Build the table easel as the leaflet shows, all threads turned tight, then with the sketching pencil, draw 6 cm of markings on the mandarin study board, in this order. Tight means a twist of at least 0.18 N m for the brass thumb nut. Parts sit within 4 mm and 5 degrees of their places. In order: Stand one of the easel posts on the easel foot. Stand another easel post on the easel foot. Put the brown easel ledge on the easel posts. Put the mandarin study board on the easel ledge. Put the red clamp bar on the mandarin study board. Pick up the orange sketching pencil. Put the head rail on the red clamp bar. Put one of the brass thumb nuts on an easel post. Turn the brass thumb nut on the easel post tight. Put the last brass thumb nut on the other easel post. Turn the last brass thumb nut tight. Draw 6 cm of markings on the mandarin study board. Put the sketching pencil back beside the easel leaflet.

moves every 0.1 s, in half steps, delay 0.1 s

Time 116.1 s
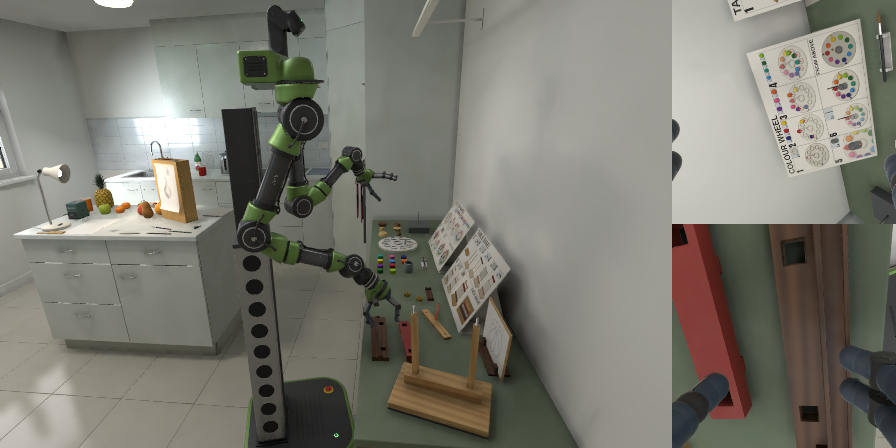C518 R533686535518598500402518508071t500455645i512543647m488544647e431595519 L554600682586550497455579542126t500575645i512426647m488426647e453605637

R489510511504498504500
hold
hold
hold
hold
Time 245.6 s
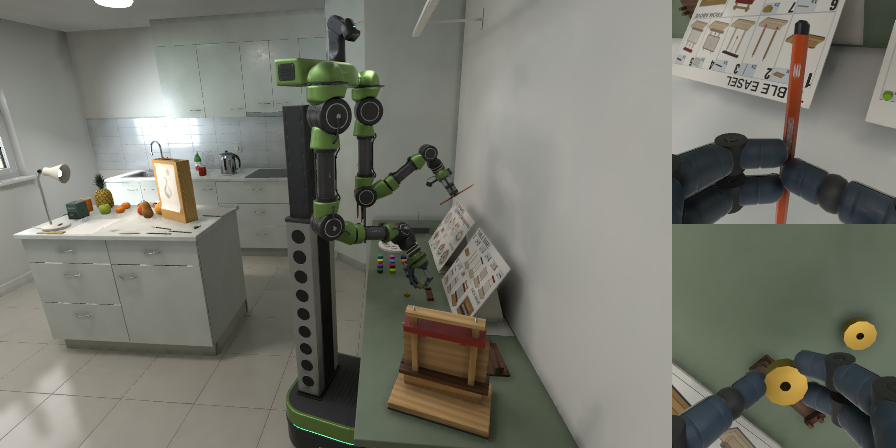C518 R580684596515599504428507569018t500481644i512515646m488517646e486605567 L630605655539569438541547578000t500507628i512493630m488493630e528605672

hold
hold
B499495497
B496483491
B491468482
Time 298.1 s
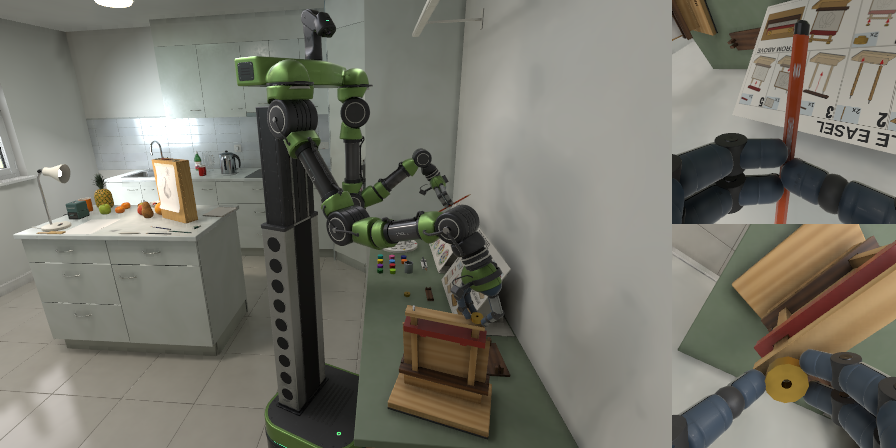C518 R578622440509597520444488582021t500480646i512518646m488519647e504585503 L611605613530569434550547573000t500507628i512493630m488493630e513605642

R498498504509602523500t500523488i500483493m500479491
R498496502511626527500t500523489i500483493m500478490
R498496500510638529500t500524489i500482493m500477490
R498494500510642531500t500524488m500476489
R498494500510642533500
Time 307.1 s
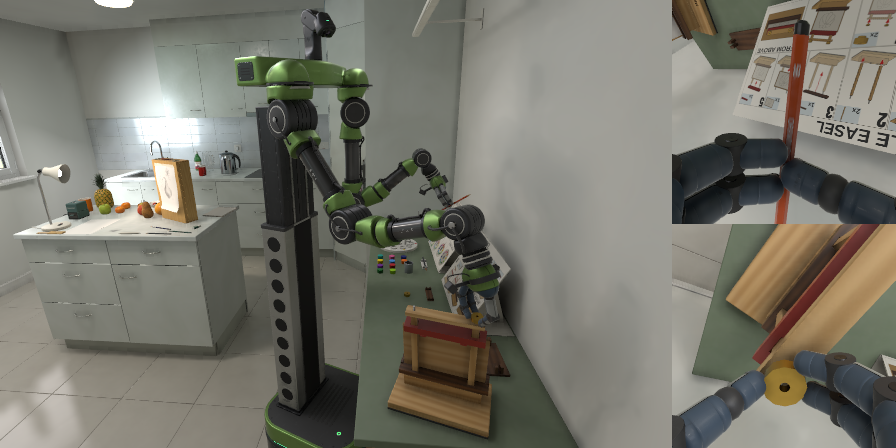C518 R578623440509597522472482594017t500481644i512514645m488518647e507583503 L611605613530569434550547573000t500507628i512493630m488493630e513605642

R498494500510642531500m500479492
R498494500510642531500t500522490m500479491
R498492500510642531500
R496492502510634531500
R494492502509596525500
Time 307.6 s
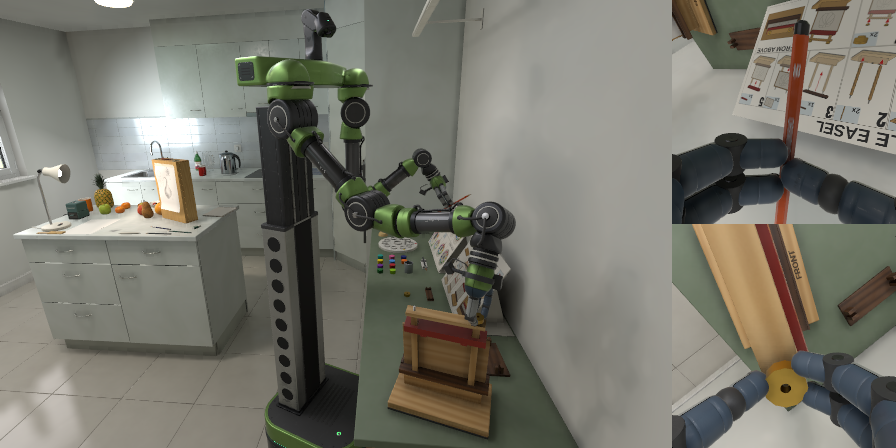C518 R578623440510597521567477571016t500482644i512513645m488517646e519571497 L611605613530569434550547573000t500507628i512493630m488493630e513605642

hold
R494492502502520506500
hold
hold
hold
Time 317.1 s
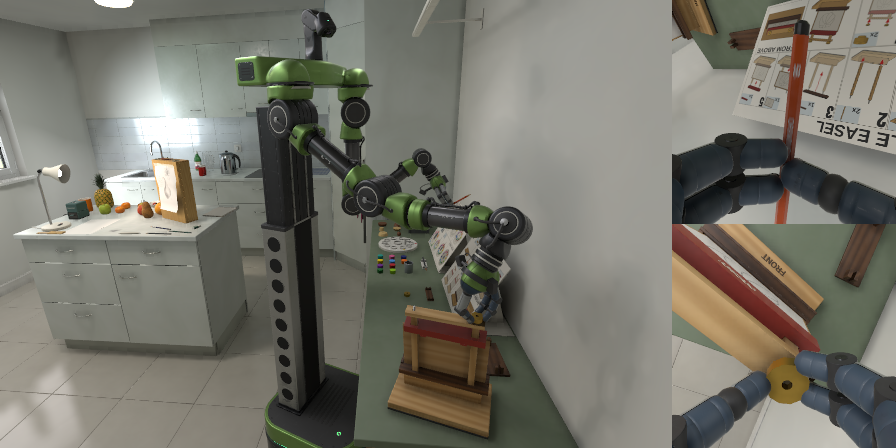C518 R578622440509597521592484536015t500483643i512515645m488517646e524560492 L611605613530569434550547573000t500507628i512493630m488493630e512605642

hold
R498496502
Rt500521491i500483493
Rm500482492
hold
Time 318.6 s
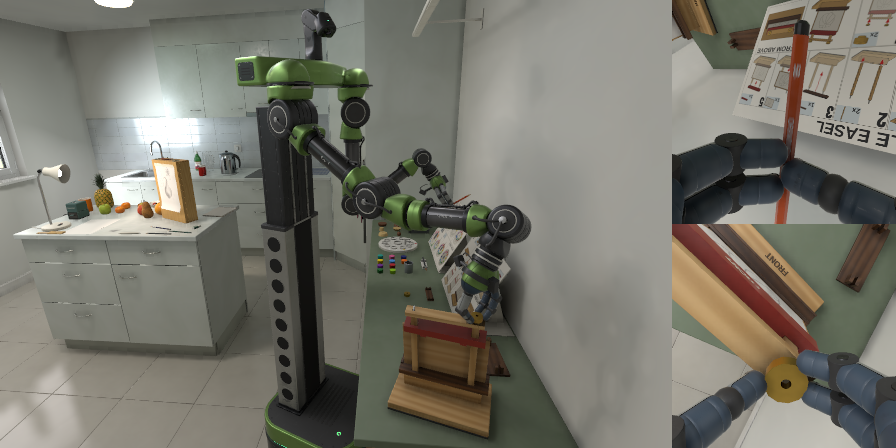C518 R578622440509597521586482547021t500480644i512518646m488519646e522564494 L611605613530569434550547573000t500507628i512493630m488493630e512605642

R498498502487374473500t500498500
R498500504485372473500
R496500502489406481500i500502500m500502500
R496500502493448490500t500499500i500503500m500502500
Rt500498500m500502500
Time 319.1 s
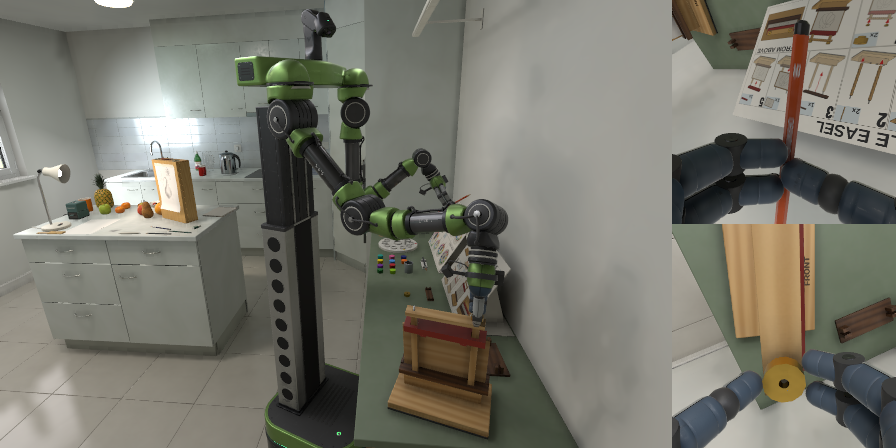C518 R578622440508597521526478594026t500477644i512520646m488522646e513578501 L611605613530569434550547573000t500507628i512493630m488493630e513605642

Rt500498501i500503501
Rm500501500
hold
hold
hold
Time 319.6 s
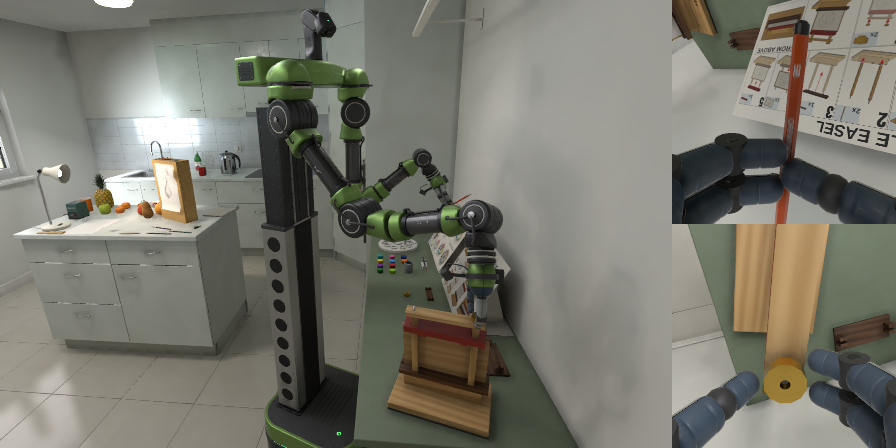C518 R578622440508597521521478595031t500475645i512524647m488523646e513578502 L611605613530569434550547573000t500507628i512493630m488493630e513605642

hold
R500502500500502500500t500505500i500494500m500496500
R500504500500504500500
R500502500500506500500m500496500
R500500502502510502500t500504500i500496500m500496500
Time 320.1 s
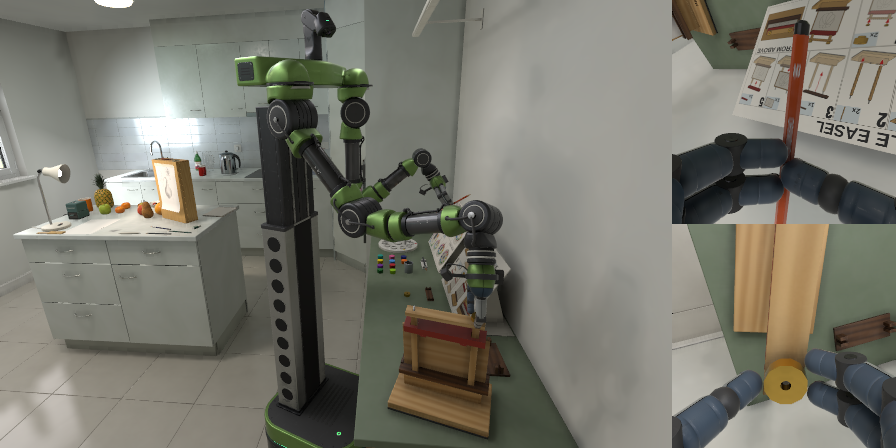C518 R578623439509597521522478595023t500479645i512519647m488521646e513578501 L611605613530569434550547573000t500507628i512493630m488493630e513605642

R498498502502516504500t500505498i500495498m500496499
R498498504504528506500t500516493i500487495m500488496
R498500504505562512500t500526487i500480491m500480492
R498498504509598521500t500524488
R498496504511626527500t500522490
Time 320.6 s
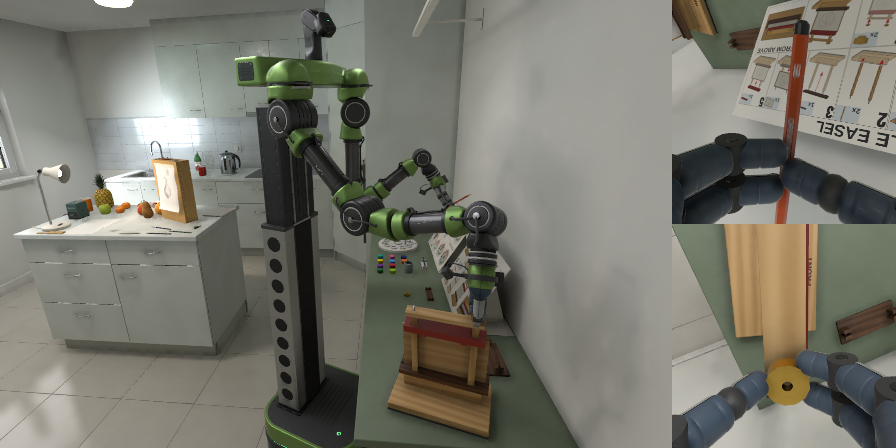C518 R578623440509597521538477589016t500483644i512516646m488518646e515576500 L611605613530569434550547573000t500507628i512493630m488493630e513605642

R496496502510630529500
R494494502507594522500
R494494500503552514500
R494494502
hold
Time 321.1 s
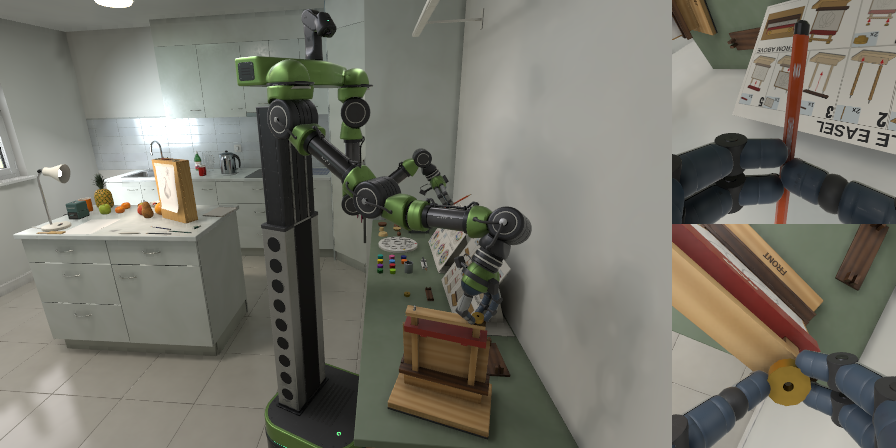C518 R578623440509597521591483538016t500484644i512516646m488518646e524561492 L612605613530569434550547573000t500507628i512493630m488493630e513605642

hold
hold
hold
R498498502500500500500
Rt500520491i500483493m500483493
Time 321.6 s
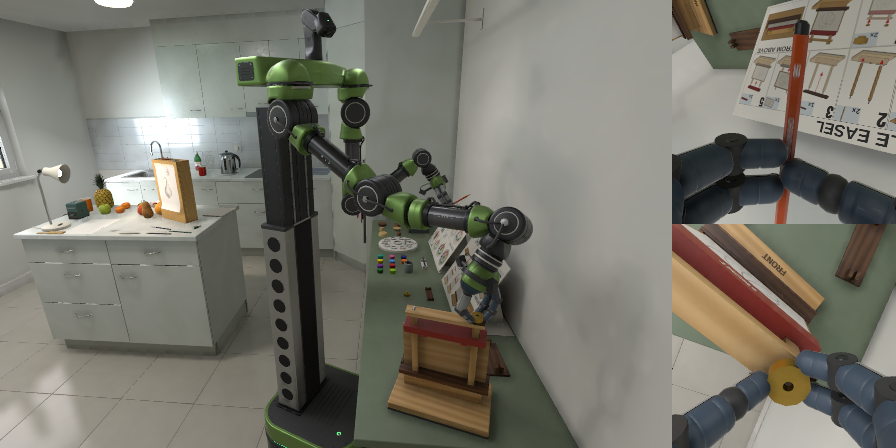C518 R578623440509597521592484536016t500484644i512516646m488518646e524560492 L611605613530569434550547573000t500507628i512493630m488493630e512605642

R498498502500498500500t500510496i500491497m500491497
R498498502500494498500t500499500i500500501m500500501
R498496502498490498500t500498500i500502500m500502500
R498494504498486496500t500498500i500503500m500503500
R500494504496466494500t500497499i500504499m500504499
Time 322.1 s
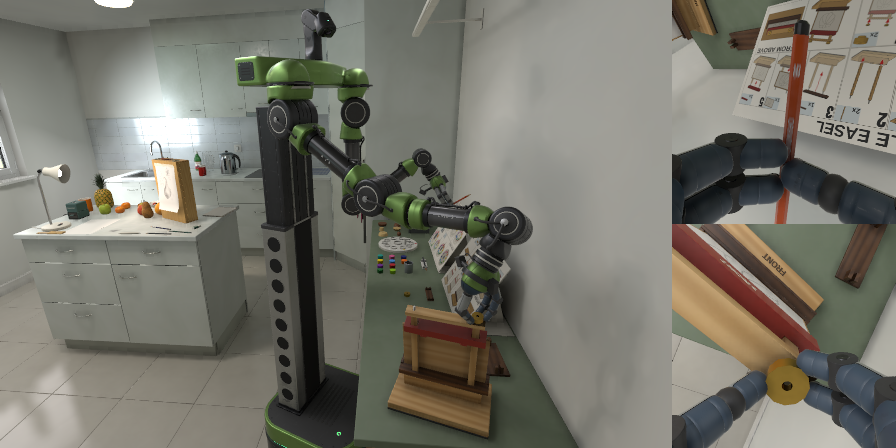C518 R578623440509597521591483538019t500481644i512517646m488519647e524560492 L611605613530569434550547573000t500507628i512493630m488493630e512605642

R500494502495438488500t500493500i500509500m500507500
R500496502493414482500t500491501m500507500
R498500502491402479500m500505501
R496500502491420483500t500496501
R496500502493450490500
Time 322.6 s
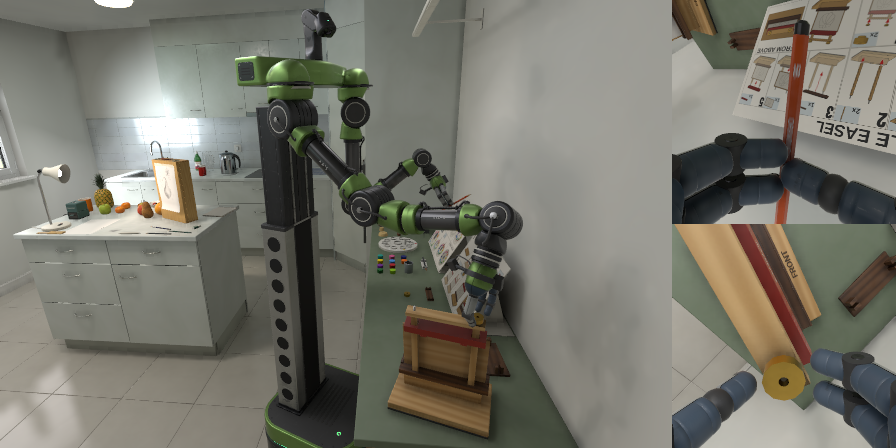C518 R579622440509597522564478573036t500473645i512526646m488526646e519570497 L611605613530569434550547573000t500507628i512493630m488493630e513605642

hold
hold
hold
hold
hold
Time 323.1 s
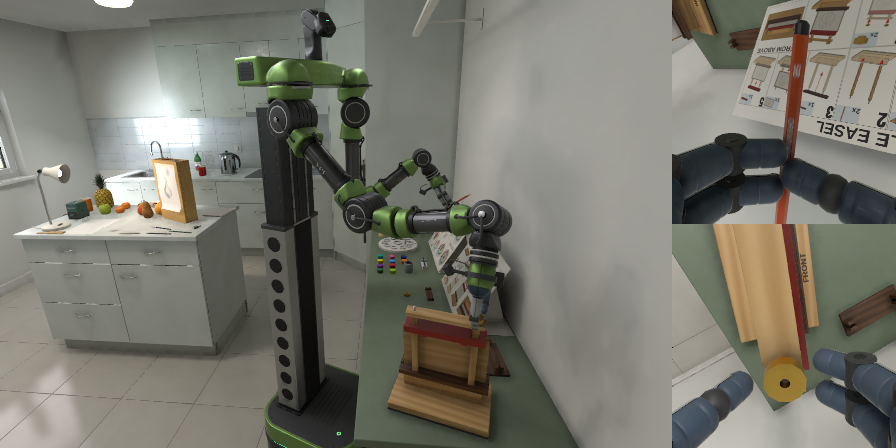C518 R578622440508598520546478586038t500471645i512527646m488527647e516574500 L611605613530569434550547573000t500507628i512493630m488493630e513605642

hold
hold
R490500505
R481504511
R467508518
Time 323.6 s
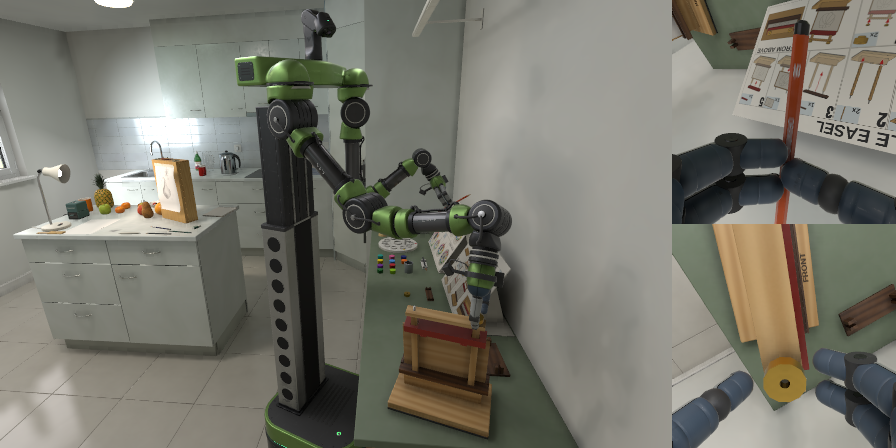C518 R578622440509598520546478586038t500471645i512527646m488527647e515576500 L611605613530569434550547573000t500507628i512493630m488493630e513605642

R455512526
R442514529
R438514533
R444514531
R454510532
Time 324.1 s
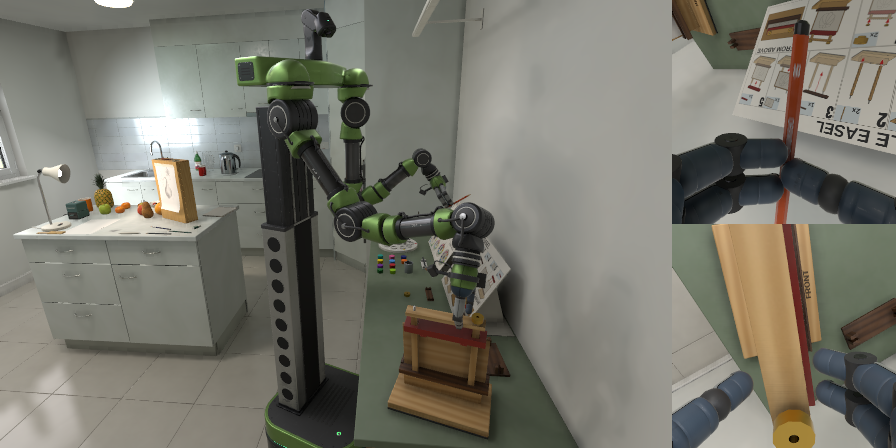C518 R569625444509598520546478586038t500471645i512527646m488527647e509583505 L611605613530569434550547573000t500507628i512493630m488493630e513605642

R470506526
R485500523
R497498520
R503496518
R503496514
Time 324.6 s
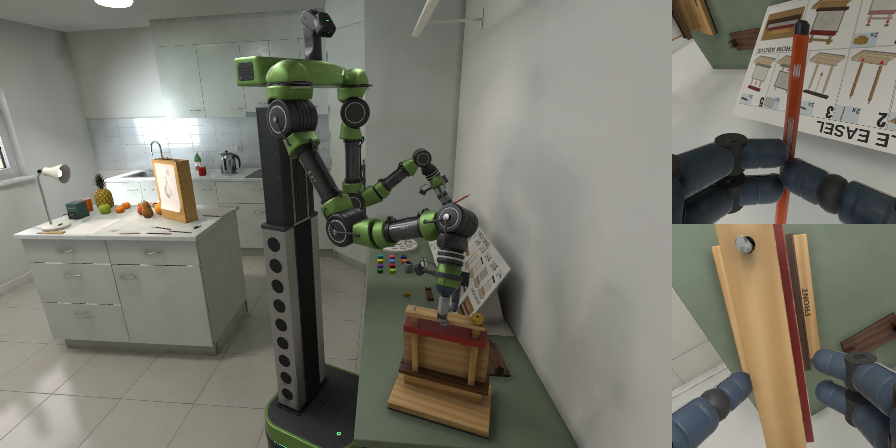C518 R563626450509598520546478586039t500471645i512527646m488527647e504588509 L611605613530569434550547573000t500507628i512493630m488493630e513605642

R503496512
R500498506t500501501
hold
R496500498
R494502494
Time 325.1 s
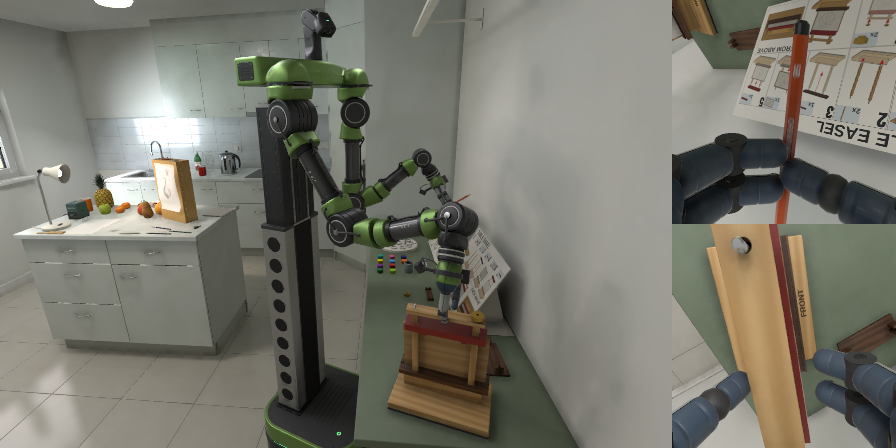C518 R564626451509598520546478586039t500471646i512527646m488527647e504589510 L611605613530569434550547573000t500507628i512493630m488493630e513605642

R493502490
R493502488
R495500488t500501499
R501498488
R511494485
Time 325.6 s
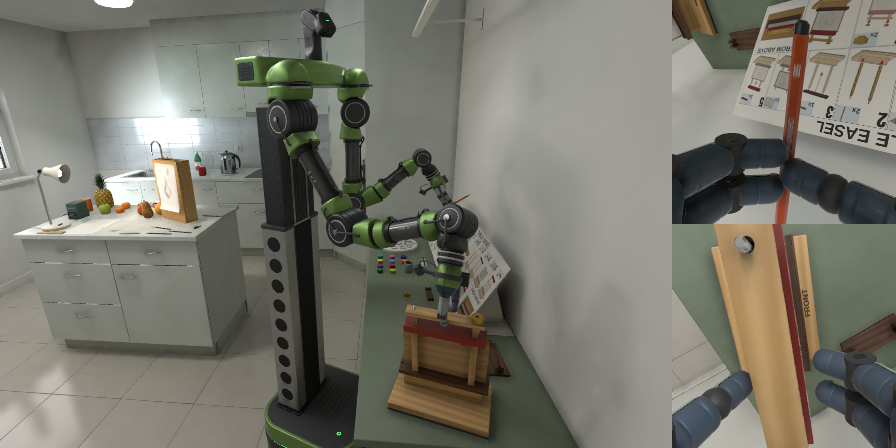C518 R563627449509598520546478586038t500472646i512527646m488527647e504588509 L611605613530569434550547573000t500507628i512493630m488493630e513605642

R525490479t500499500
R539486474
R552484473
R556482471
R554480473
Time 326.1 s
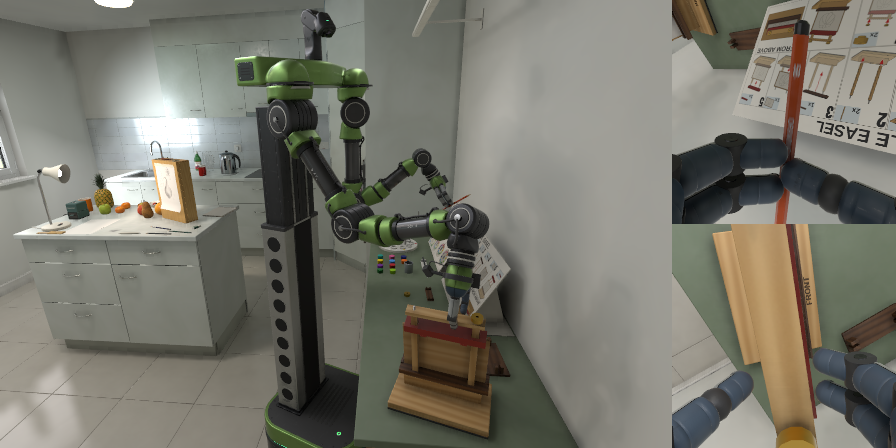C518 R569625444508597521546478586038t500471645i512527646m488527647e509583505 L611605613530569434550547573000t500507628i512493630m488493630e513605642

R543484478
R531486486
hold
R506494498
hold
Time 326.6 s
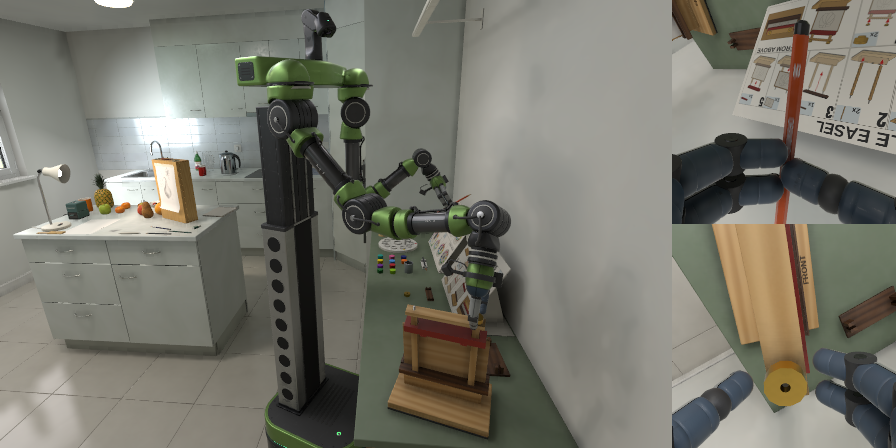C518 R578622440508597521546478586038t500471645i512527646m488527647e516575500 L611605613530569434550547573000t500507628i512493630m488493630e513605642

hold
hold
hold
hold
R498500500
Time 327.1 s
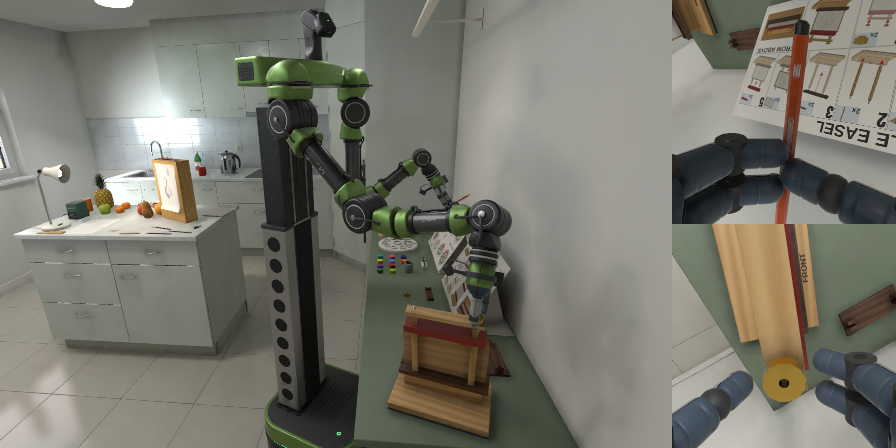C518 R578622440509598520546478586038t500471645i512527646m488527647e516575500 L611605613530569434550547573000t500507628i512493630m488493630e513605642

hold
hold
hold
hold
R498498502500496498500t500502500i500498500m500497500
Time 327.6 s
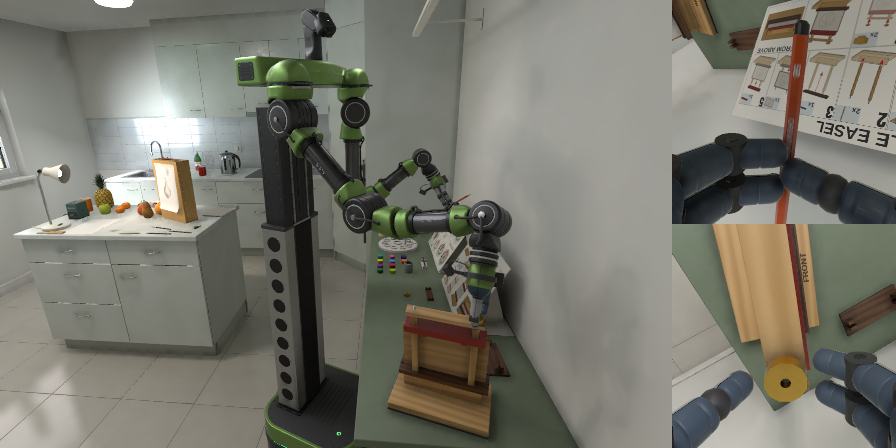C518 R578623440509598520546478586038t500471645i512527646m488527647e516575500 L611605613530569434550547573000t500507628i512493630m488493630e513605642

R498498502500492498500t500504499m500497499
R496498500500488498500t500514496i500490498m500489497
R496496500498480496500t500504499i500498500m500496499
R496496500495452490500t500512497i500490498m500490498
R498496500493420484500t500495502i500503501m500504501
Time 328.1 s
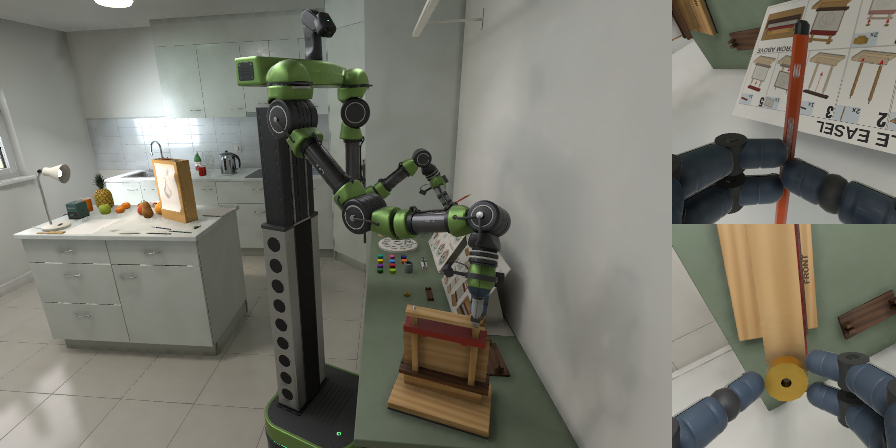C518 R578622439509597521540477589023t500480643i512521645m488520645e516575500 L611605613530569434550547573000t500507628i512493630m488493630e513605642

R498498502491398477500m500504501
R498500502489394477500t500492503m500506502
R498500500491422481500t500496501i500503501m500503501
hold
R500498500
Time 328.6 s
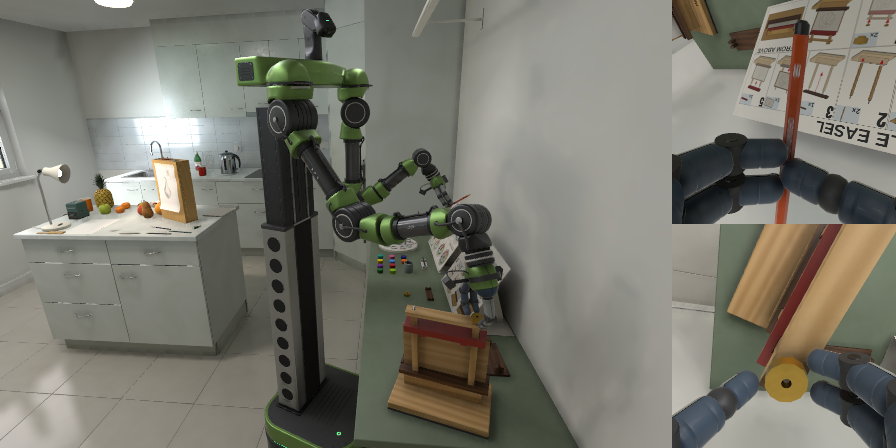C518 R578623439508597521478481596032t500475646i512523646m488524647e508583503 L611605613530569434550547573000t500507628i512493630m488493630e513605642

Rm500499500
Rt500501500
hold
hold
hold
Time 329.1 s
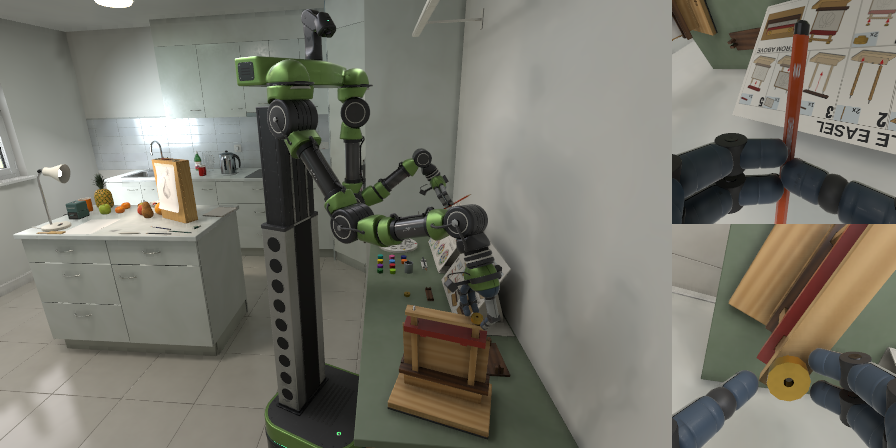C518 R578622439509598520471483594032t500475645i512524647m488524647e507583503 L611605613530569434550547573000t500507628i512493630m488493630e513605642

hold
hold
R500500504500494498500
R500500506498488498500
R498500506498488498500
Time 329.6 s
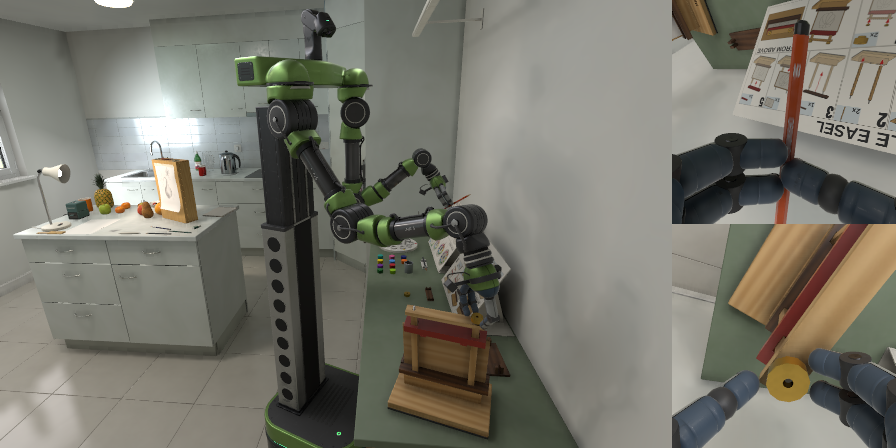C518 R578623439509597521470483594031t500475645i512524647m488524647e507583503 L611605613530569434550547573000t500507628i512493630m488493630e513605642

hold
R498498502
hold
hold
hold
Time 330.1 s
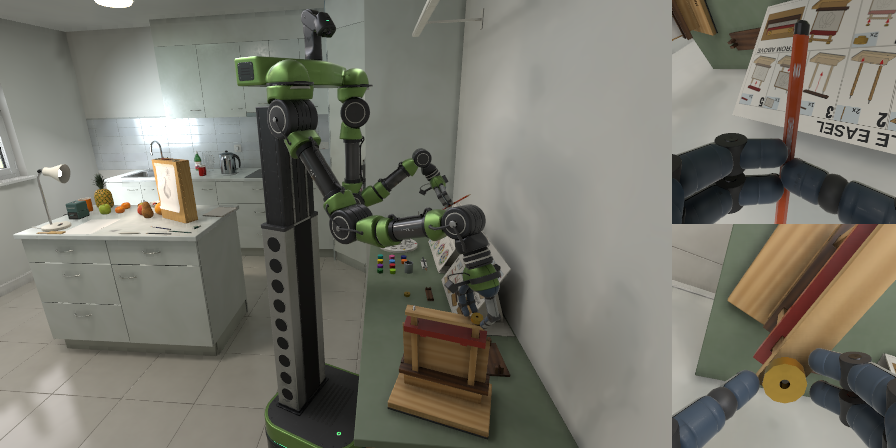C518 R578623440508598520466484593031t500475645i512524647m488524647e507584504 L611605613530569434550547573000t500507628i512493630m488493630e513605642

Rt500505500i500495500m500495500
hold
Rt500505500i500495500m500495500
Rt500505500i500495500m500495500
Rt500505500i500495500m500495500
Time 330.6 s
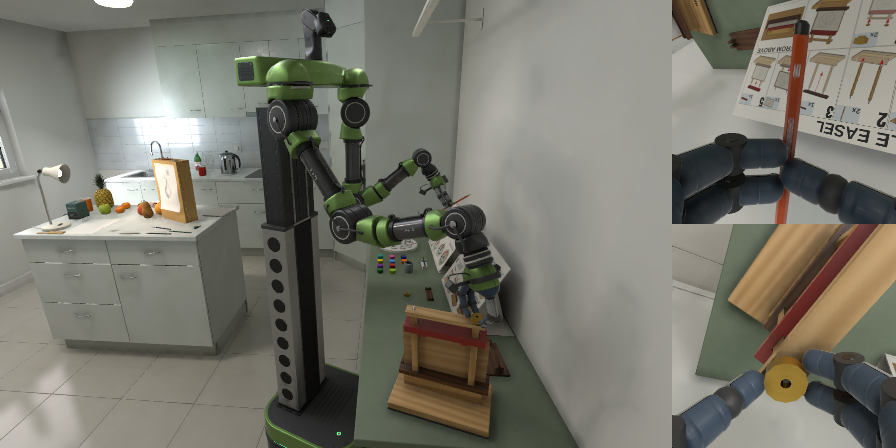C518 R578623440509598520466484593023t500480646i512520647m488519647e507584504 L611605613530569434550547573000t500507628i512493630m488493630e513605642

Rt500500499i500495500m500495500
Rt500504499i500497499m500497499
Rt500516493i500488495m500488495
Rt500528486i500481491m500481491
Rt500531483i500477489m500477489
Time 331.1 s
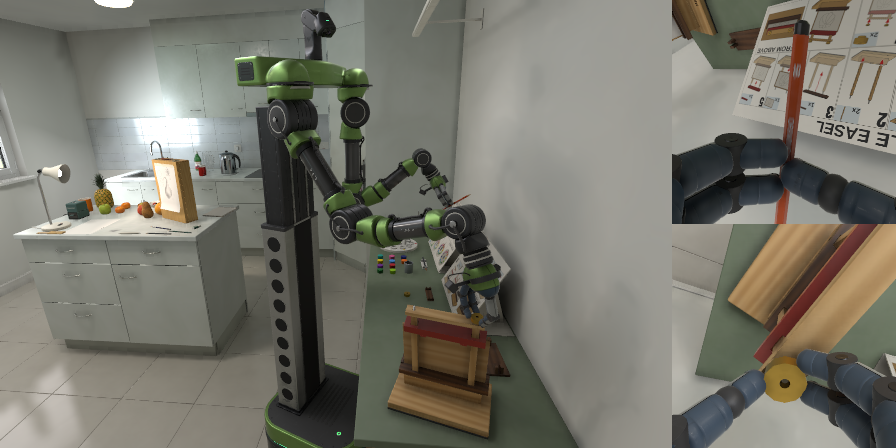C518 R578623440509598520466484593018t500481646i512516647m488516647e507584504 L611605613530569434550547573000t500507628i512493630m488493630e513605642

hold
hold
Rt500528485m500477489
hold
R498494502
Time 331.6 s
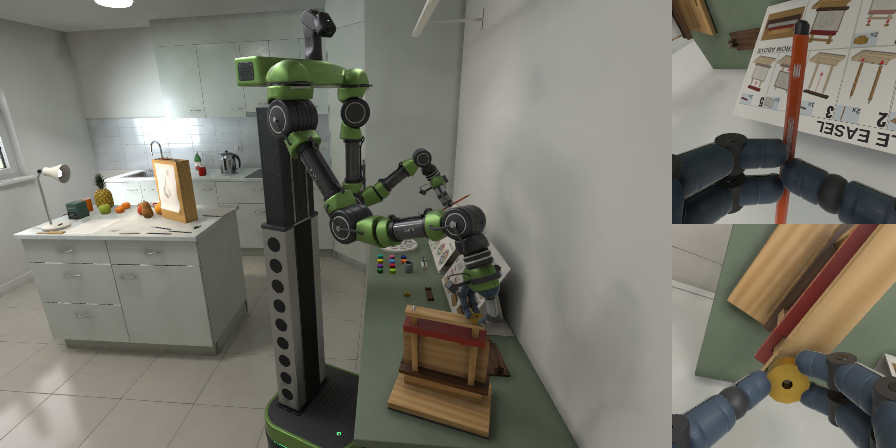C518 R578623440508598521466483592015t500483644i512516646m488516646e507584504 L611605613530569434550547573000t500507628i512493630m488493630e513605642

hold
hold
hold
hold
hold
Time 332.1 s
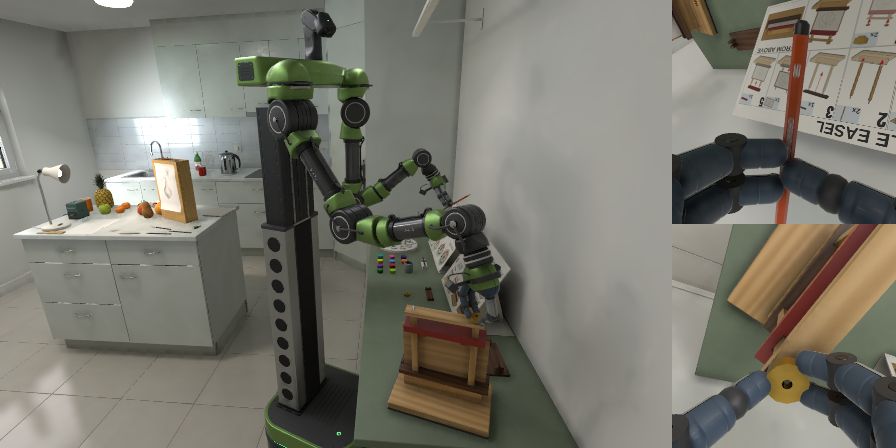C518 R578623440508598520466484592015t500483644i512516646m488516646e507584504 L611605613530569434550547573000t500507628i512493630m488493630e513605642

hold
hold
R498498500502514502500
R496500500502526504500
R496500500504538508500
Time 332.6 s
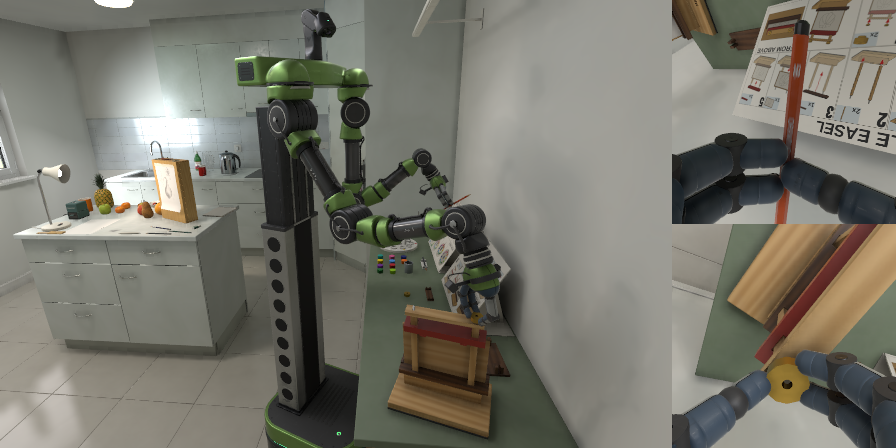C518 R578623440509597521467483593015t500483644i512516646m488516646e507584503 L611605613530569434550547573000t500507628i512493630m488493630e513605642

R496498502503544510500
R498498502503546510500
R498498502503548510500
R498498502503548510500
R496498502503548510500
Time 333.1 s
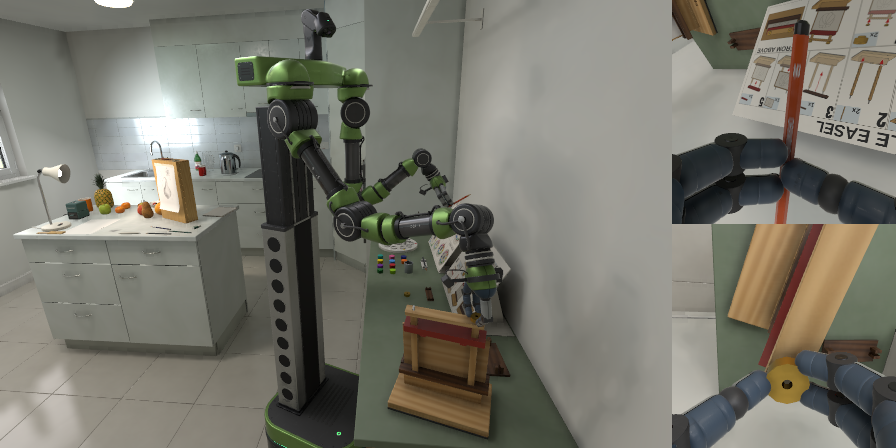C518 R578623440509597521497479598015t500483644i512516646m488516646e510581503 L611605613530569434550547573000t500507628i512493630m488493630e513605642

R498498502503548510500
R498498502503548510500
R498498502503548510500
R498498502503548510500
R496498502503548510500
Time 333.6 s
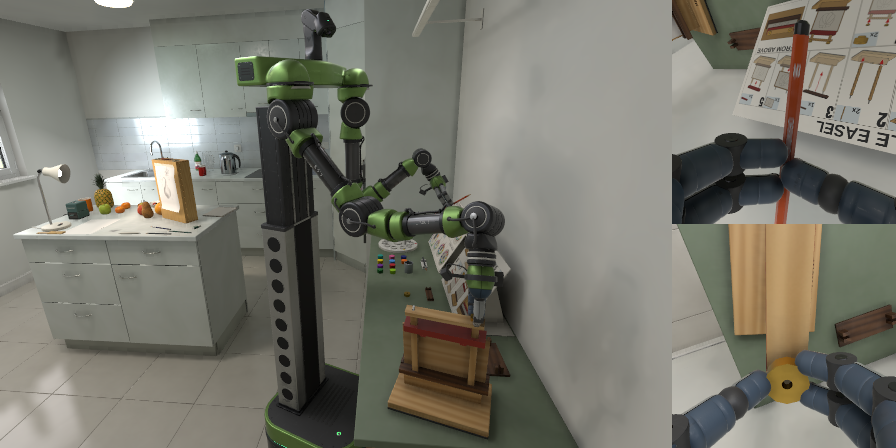C518 R578623440509597521535477591015t500483644i512516646m488516646e515576500 L611605613530569434550547573000t500507628i512493630m488493630e513605642

R496496502503546510500
R496496502503546512500
R498496502503548510500
R498496502503548510500
R496496502503548510500
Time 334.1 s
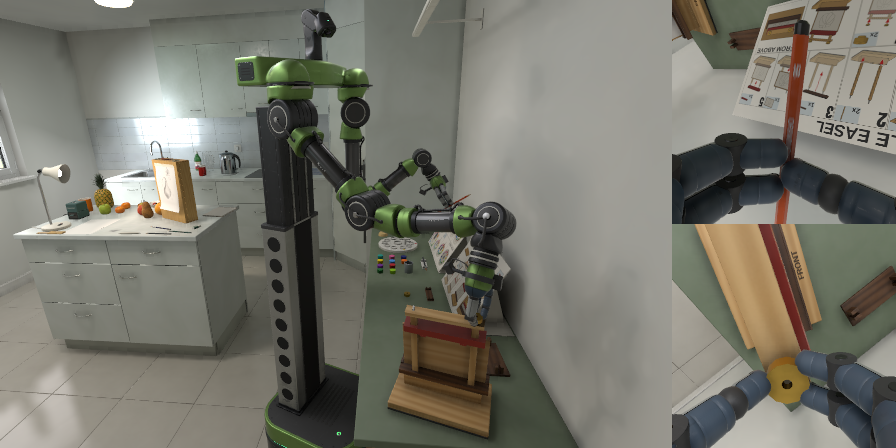C518 R578623440509597521565478573015t500483644i512516646m488516646e519570497 L611605613530569434550547573000t500507628i512493630m488493630e513605642

R496496502505548510500
R496496502505548510500
R496496502505548510500
R496496502503544510500
R496496502502532508500
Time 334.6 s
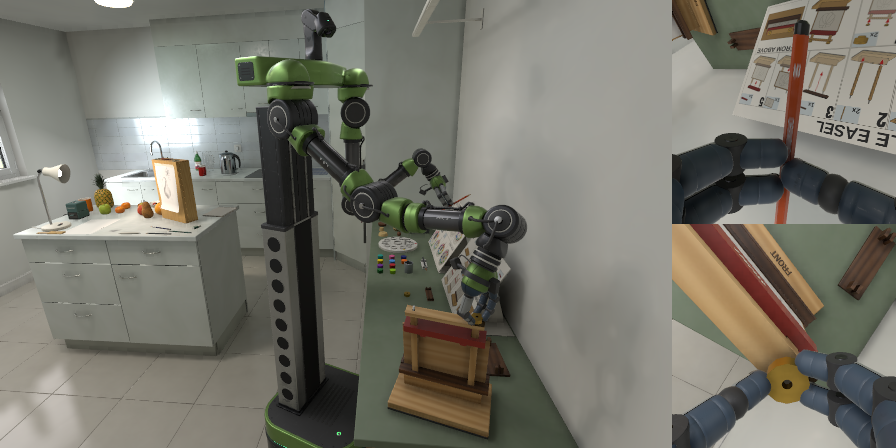C518 R578623440510597521587482545015t500483644i512516646m488516646e523563493 L611605613530569434550547573000t500507628i512493630m488493630e512605642

hold
hold
hold
hold
hold
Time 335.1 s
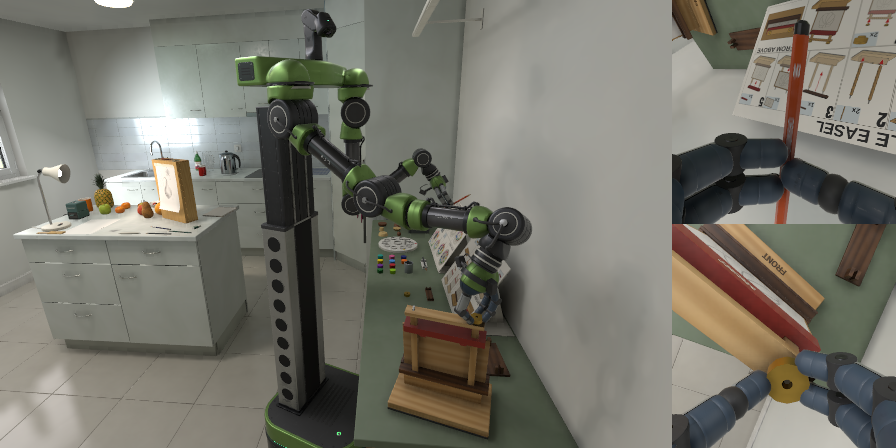C518 R578623440509597520592484536015t500483644i512516646m488516646e524561492 L611605613530569434550547573000t500507628i512493630m488493630e512605642

hold
hold
hold
Rt500515494i500488495m500487495
R498496502500498500500t500501500i500499500m500499500
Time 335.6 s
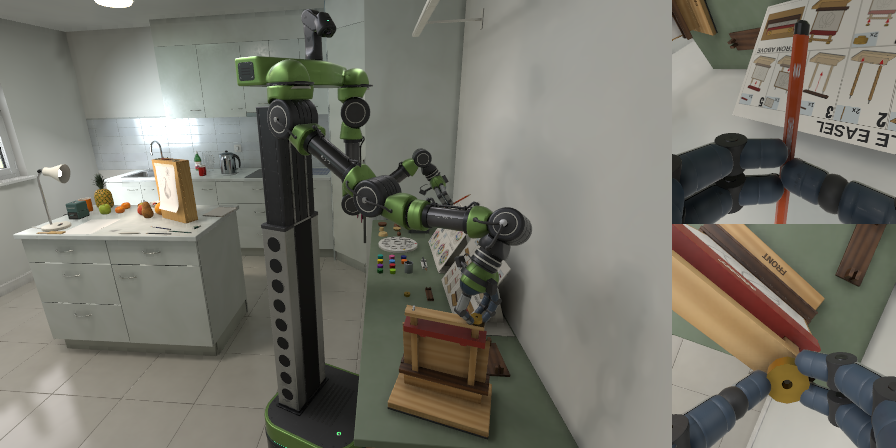C518 R578623440509597521592484536015t500483644i512516646m488516646e524561492 L611605613530569434550547573000t500507628i512493630m488493630e512605642

R498492502t500499500i500501500m500501500
R498488502500496500500t500497500i500502500m500502500
R496488502500494498500t500497500i500503500m500503500
R496492502498492498500t500492500i500509500m500509500
R496496502498488498500t500490500i500510500m500510500
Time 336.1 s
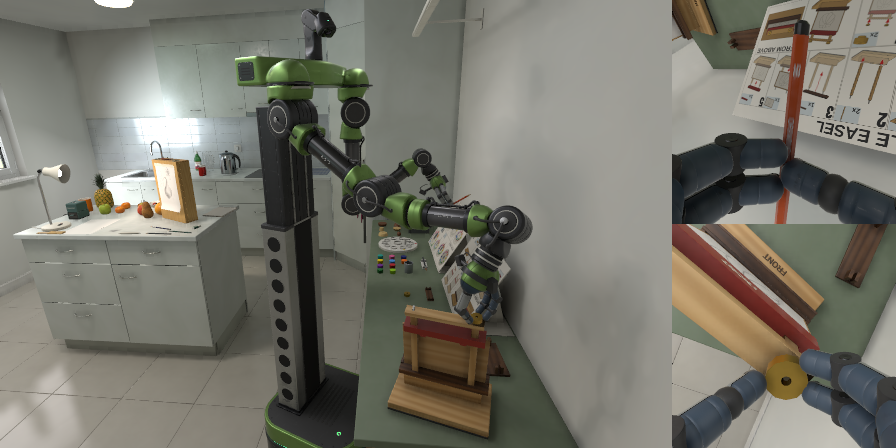C518 R578622440509597521591484538022t500480645i512519647m488519647e524561492 L611605613530569434550547573000t500507628i512493630m488493630e512605642

R498498502498478496500t500493500i500508500m500508500
R500498502497448488500m500504500
R500500502493416482500i500501500m500501500
R498500504489392477500
R498498502487382475500
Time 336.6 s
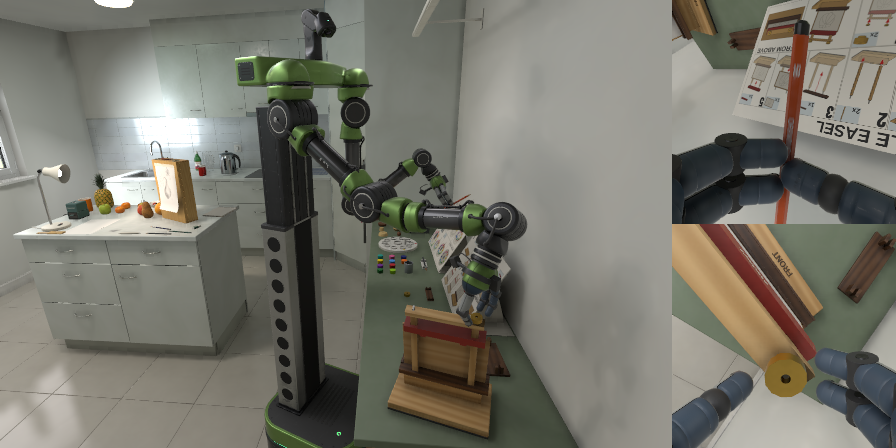C518 R578622440509597522577479560039t500471645i512528647m488528647e521567495 L611605613530569434550547573000t500507628i512493630m488493630e513605642

R496498502487378473500
R496498502487378473500
R498500502487378473500
R498502500487384475500
R498502498489416481500
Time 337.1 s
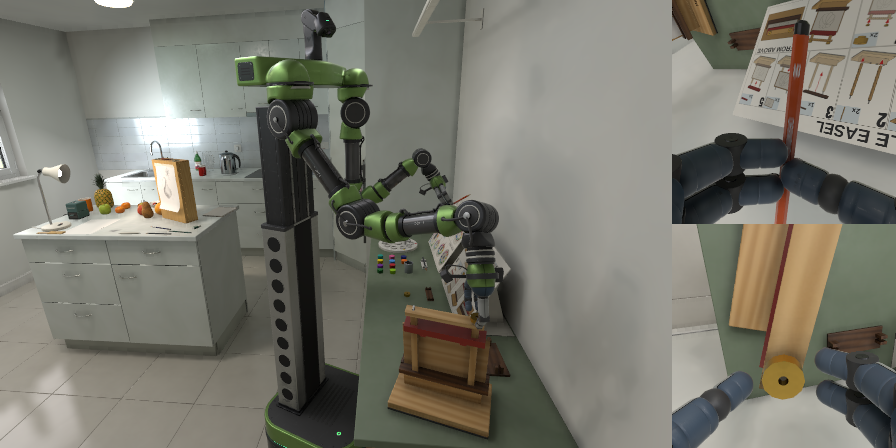C518 R578622440508597522500478598039t500471645i512528647m488528647e510581502 L611605613530569434550547573000t500507628i512493630m488493630e513605642

R498500500
hold
R498498502500496498500
hold
hold
